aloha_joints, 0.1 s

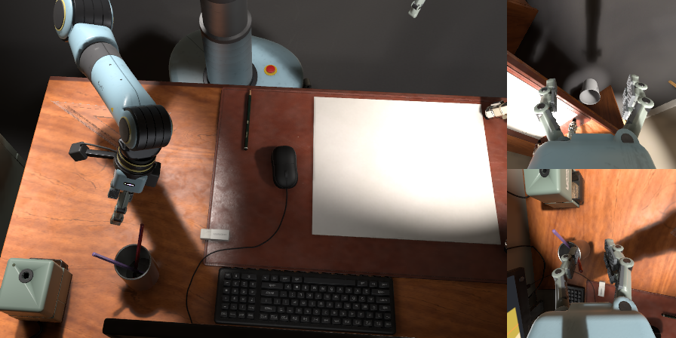R joints 27 39 77 8 -103 -63, 460 -624 914, -7 -45 -89, -74 62 -25, 45. L joints 27 0 90 0 -115 0, 501 241 870, 0 0 -100, 0 100 0, 104. Torso joints 488. Camera 909 -666 1850, -33 28 -90, 66 75 -1
[0.465, 0.000, 1.566, -0.001, -2.007, -0.001, 1.00, 0.467, 0.677, 1.335, 0.141, -1.798, -1.094, 0.43, 0.488]

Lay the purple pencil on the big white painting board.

[0.465, 0.001, 1.565, 0.000, -2.006, 0.000, 1.00, 0.561, 0.645, 1.194, -0.017, -1.713, -1.317, 0.35, 0.488]
